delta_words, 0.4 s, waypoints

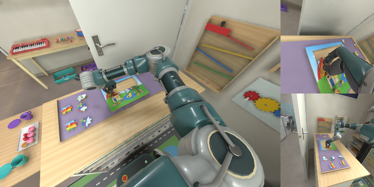R -212 494 413, -1 100 0, 33 0 94, 3, tips 15 36 124, 24 53 126, 6 55 125, -10 41 61, -22 40 55. Base. Camera 539, 0 78 62, 100 0 0

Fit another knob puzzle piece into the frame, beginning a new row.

R left 1 down 7 away 1 close 3t501505499i500497499m500499499r500500500l500500500 B500500500
